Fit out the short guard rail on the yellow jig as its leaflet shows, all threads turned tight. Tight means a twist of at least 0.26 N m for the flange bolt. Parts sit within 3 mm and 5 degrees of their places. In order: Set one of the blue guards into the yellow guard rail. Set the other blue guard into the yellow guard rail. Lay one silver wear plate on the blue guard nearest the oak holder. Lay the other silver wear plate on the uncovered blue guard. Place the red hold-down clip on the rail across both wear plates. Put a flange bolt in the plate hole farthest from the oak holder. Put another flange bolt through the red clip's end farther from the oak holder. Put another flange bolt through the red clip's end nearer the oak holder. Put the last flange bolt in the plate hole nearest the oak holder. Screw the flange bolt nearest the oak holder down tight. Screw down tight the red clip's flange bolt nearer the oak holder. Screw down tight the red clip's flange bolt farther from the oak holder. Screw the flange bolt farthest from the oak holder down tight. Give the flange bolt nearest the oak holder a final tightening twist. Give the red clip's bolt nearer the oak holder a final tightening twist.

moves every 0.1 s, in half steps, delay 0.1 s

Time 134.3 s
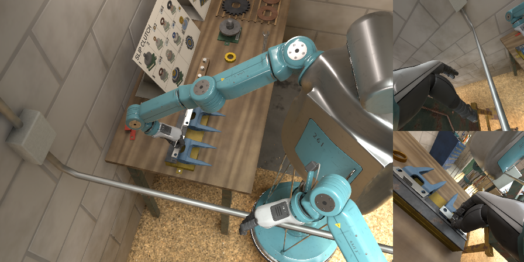C562 R463835418508600497598491480000t515540624i521554625m505552625e496759421 L531743314500600500598500517096t515512623i521394624m504393625e595728267

hold
hold
R498492498500498498500e497500556
R500478498e493496586
R502468504500498498500e493488568
R500456500498498496500e494482542
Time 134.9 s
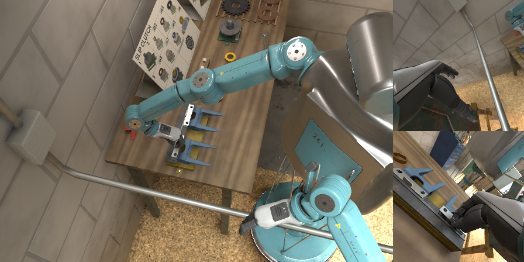C562 R463833418509600498598491481000t515540624i521554625m505552625e495758431 L531743314500600500598500517096t515512623i521394624m504393625e595728267

R500452496498496494500e494480528
R500460498e494484520
R500476500
R502488500
R500496500498500498500
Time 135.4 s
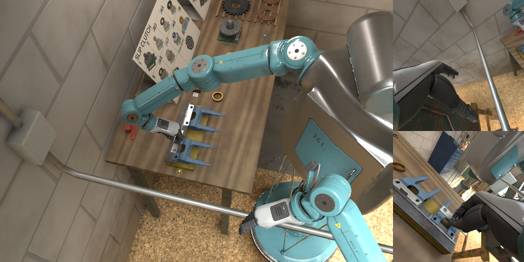C562 R463823417512599497598488483000t515540624i521554625m505552625e494754439 L531743314500600500598500517096t515512623i521394624m504393625e595728267

hold
hold
R500502500 L500502500
R500512500e504526500 L500512500e492524502
R500530500e508554502 L500530500e486550506
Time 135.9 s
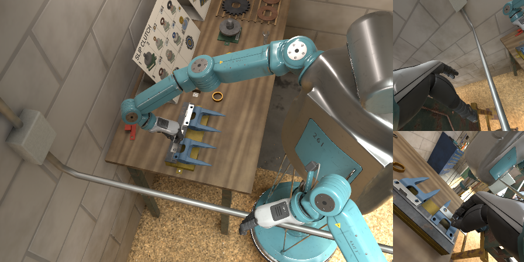C562 R463823417513599496598487483000t515540624i521554625m505552625e494754438 L531743314500600500598500517096t515512623i521394624m504393625e595728267

R500544500e508568500 L498542500e484564506
R498546500e506564498 L498544500e486564504
R500538500e502554508 L500538500e484556504
R500522500e500536512 L502524502e486542504
R500506500e500512508 L502506502e490520506
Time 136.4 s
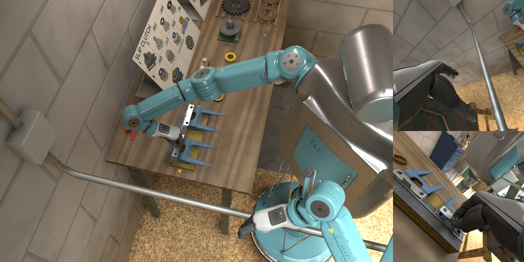C562 R463833417513599496598487483000t515540624i521554625m505552625e496770439 L531753314500600500598500517096t515512623i521394624m504393625e591744268

hold
hold
hold
hold
R500510500
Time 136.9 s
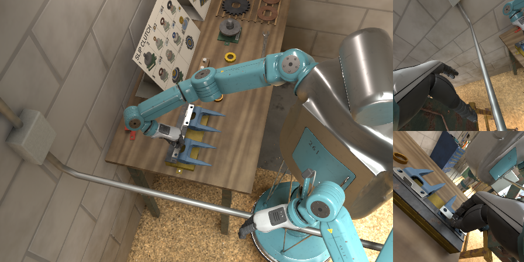C562 R463834417513599496598487483000t515540624i521554625m505552625e496771440 L531754314500600500598500517096t515512623i521394624m504393625e590746269

R502518500502498500500
R502516500
R500512500
hold
hold
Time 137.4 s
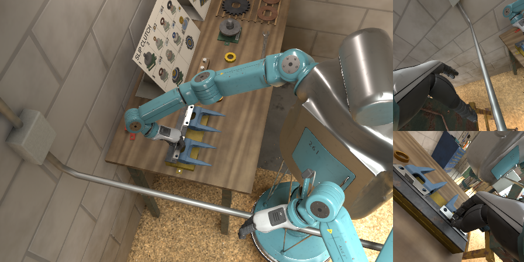C562 R464837417513599497598487484000t515540624i521553625m505552625e495772437 L531754314500600500598500517096t515512623i521394624m504393625e590746269

hold
Rt500505498i500498499m500498498
Rt499500500i500499500m500499500
R500500500t500499500i500501500m500501500
Rt500499500i500502500m500502500
Rt500498500i500503500m500503500
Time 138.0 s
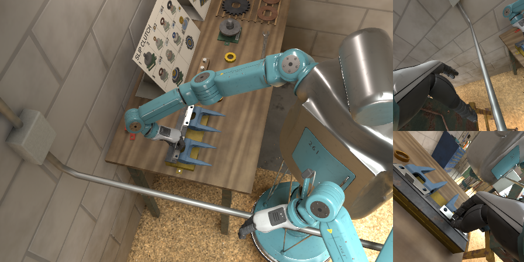C562 R463837417513599497598487484000t515538624i521554625m505552625e495772437 L531754314500600500598500517096t515512623i521394624m504393625e590746269

Rt500497500i500503500m500503500
Rt500495500i500505500m500507500
Rt500497500
Ri500503500
hold
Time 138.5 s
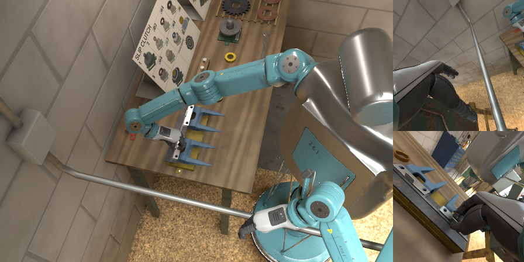C562 R464837417513599497598487484011t515533624i521559625m505559625e495772437 L531754314500600500598500517096t515512623i521394624m504393625e590746269

hold
Rm499500500
R500498500
R500496500
R500496500
R500496500
R500488500
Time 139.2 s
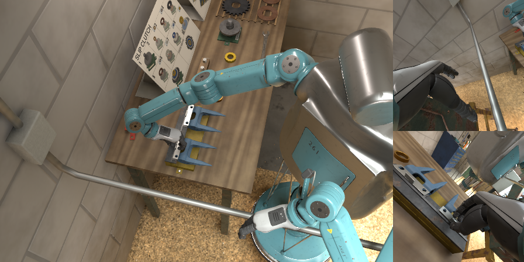C562 R463837417513599497598487484012t515533624i521560625m504561625e495772438 L531754314500600500598500517096t515512623i521394624m504393625e590746269

R500474500
R494462504500510500500e496480534
R484456510500526500500e492470536
R472464516500546500500e496476530 L500500500
R460484520498566500500e500486522
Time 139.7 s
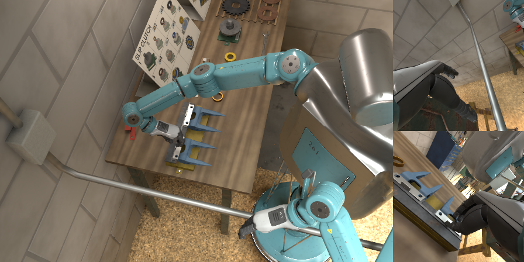C562 R462829418512599496596487475012t515533624i521560625m504561625e495768444 L531754314500600500598500517096t515512623i521394624m504393625e590746269

R452498526500580500500e502492524
R450500529500582500500e506494534
R450500529500582500500
R450500529500582500500
R450500529500584500500
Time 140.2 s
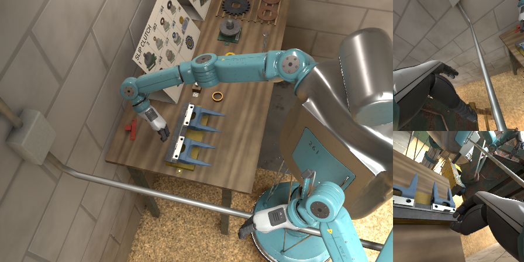C562 R450827425507599489557487419012t515533624i521560625m504561625e496766452 L531754314500600500598500517096t515512623i521394624m504393625e590746269

R448500527500584502500
R450500527500582502500
R450500527500582502500
R450500525500582502500
R450500525498582502500
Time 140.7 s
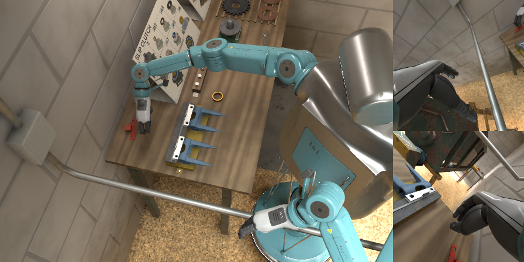C562 R436827432498599488483488402012t515533624i521560625m504561625e505767469 L531754314500600500598500517096t515512623i521394624m504393625e590746269

R452500522498582502500
R454500522500580500500
R456502520502574500500
R460502518500566502500
R462500516500562502500
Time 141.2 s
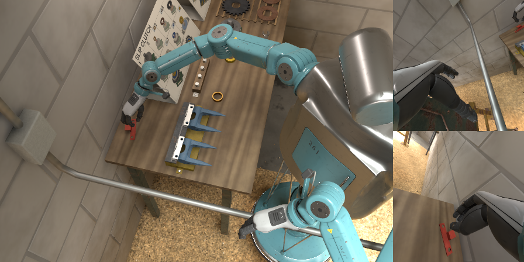C562 R422827440491599493421489440012t515533624i521560625m504561625e510761478 L531754314500600500598500517096t515512623i521394624m504393625e590746269

R462506516500564500500e492518482
R456516518500572500500
R464534516500560500500
R478552510500536502500
R492554506500518500500
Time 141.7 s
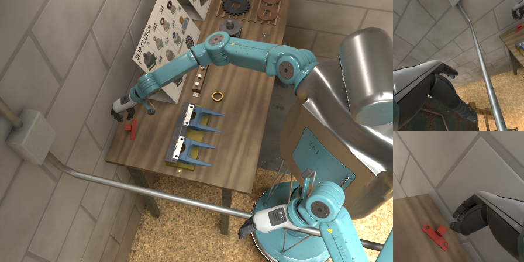C562 R412830445488599499401488494012t515533624i521560625m504561625e507766472 L531754314500600500598500517096t515512623i521394624m504393625e590746269

R498540502
R500520500
R500508500
hold
hold
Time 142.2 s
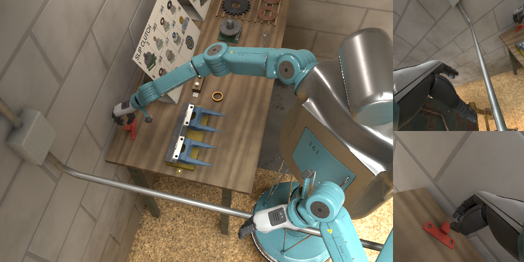C562 R411839445488599500401488501012t515533624i521560625m504561625e507772467 L531754314500600500598500517096t515512623i521394624m504393625e590746269

hold
Rt500496500i500504500m500504500
Rt500491500i500509500m500509500
Rt500486500i500514500m500514500
hold
Rm501511500
Rm501511501
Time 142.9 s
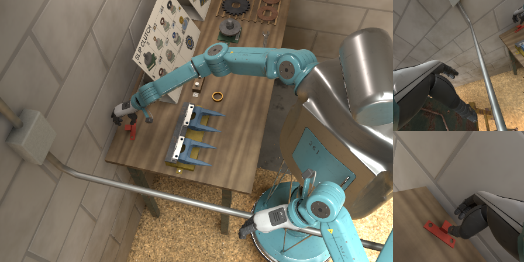C562 R412839445488599500401488502035t515521624i521573625m504569625e507772467 L531754314500600500598500517096t515512623i521394624m504393625e590746269

R494496500m501511501
Rm500512501
R492498498m500512500
R494512498500498500500
R494528498m500512500
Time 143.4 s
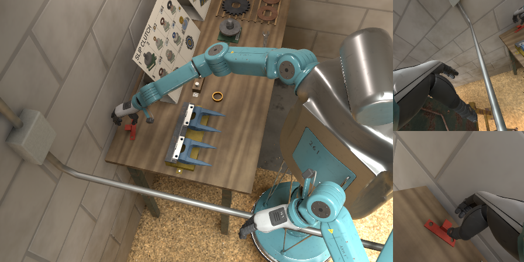C562 R412840446487599501401487502040t515519624i521575625m504572625e507772467 L531754314500600500598500517096t515512623i521394624m504393625e590746269

R494542500
R494544502
R494534504
R494522504m499507500
R494512504
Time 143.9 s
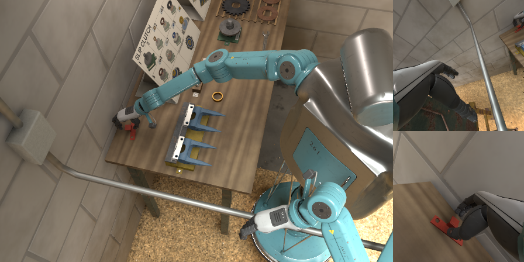C562 R412848445485599501401485501043t515518624i521575625m505578625e507777463 L532754314500600500598500517096t515512623i521394624m504393625e590746269

Rm498506500
R494506506m498505500
Rm498504500
Rt500503500i500497500m499500500
Rt500505500i500496500m499496500
Ri500496500m499495500
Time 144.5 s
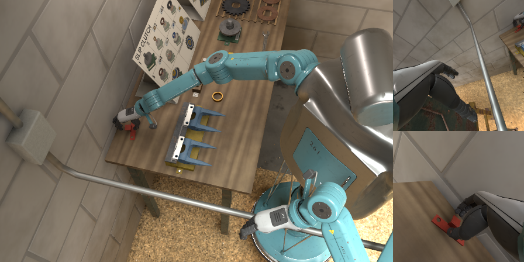C562 R412849445484599501401484500042t515519624i521575625m505577625e507777462 L532754314500600500598500517096t515512623i521394624m504393625e590746269

Rt500504500i500496500m499495500
Rt500504500i500496500m500495500
Rt500504500i500496500m500495500
Rt500504500i500496500m500495500
Rt500504500i500496500m500495500
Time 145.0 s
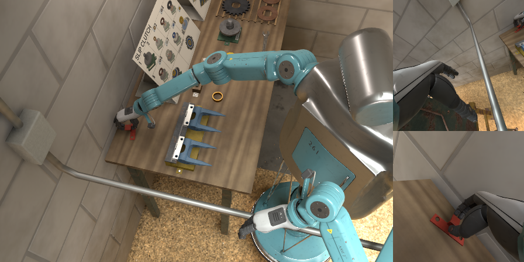C562 R411849446487599501401487501027t515525624i521568625m504567625e507777462 L531754314500600500598500517096t515512623i521394624m504393625e590746269

Rt500499500i500496500m499500500
Rt500499500i500496500m500501500
Rt500505499i500499499m500498499
Rt501511498i500497499m500496499
Rt501516496i500494498m500495498
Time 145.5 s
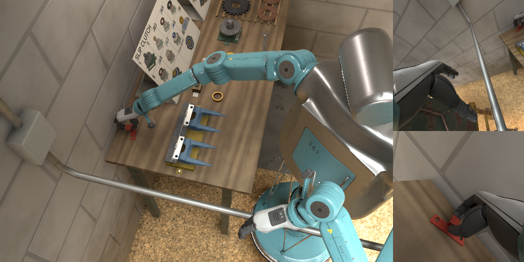C562 R411849445488599501401488501024t515526625i521564625m504565625e506777461 L531754314500600500598500517096t515512623i521394624m504393625e590746269

hold
Ri499492498m501494499
R504494498
R508488498t501512497m500494498
R514478498
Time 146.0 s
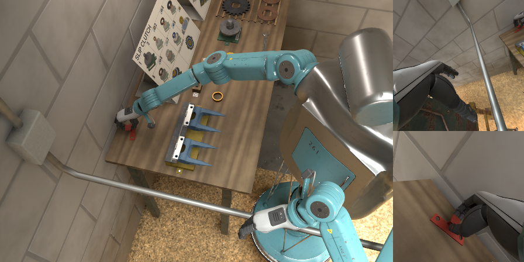C562 R412849445488599500401488501021t515528624i521564625m504564626e507777462 L531754314500600500598500517096t515512623i521394624m504393625e590746269

R516470498
R510464498
R504456498500498500500
R504438498500492500500
R512426500500484500500
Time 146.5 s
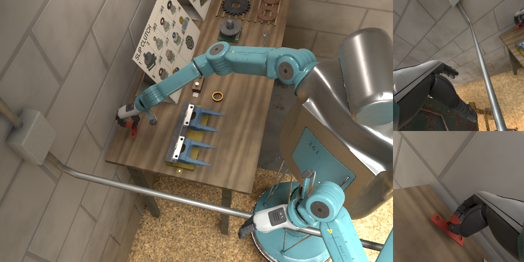C562 R414841444487599501401487500021t516528624i520564625m504564625e509772469 L531754314500600500598500517096t515512623i521394624m504393625e590746269

R528436498500464498500
R540458496500446498500
R542480496498442498500
R540494496498446500500
R536500496500448500500
